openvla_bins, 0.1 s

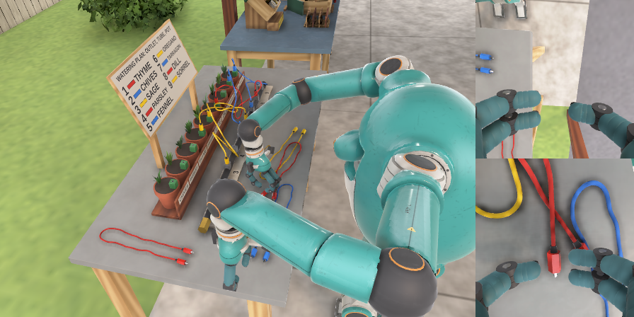R 94 104 1276, 25 82 52, 73 19 -65, 27, tips 0 -23 129, 12 21 131, -12 21 131. L 1 249 808, 8 76 65, -25 65 -72, 26, tips 0 22 130, 12 -21 131, -12 -21 130. Base. Camera 933, -8 -76 -65

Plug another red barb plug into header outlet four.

128 132 131 128 128 128 55 128 128 128 128 128 128 128 128 128 128 128 128 128 128 128 54 128 128 128 128 128 128 128 128 128 128 128 128
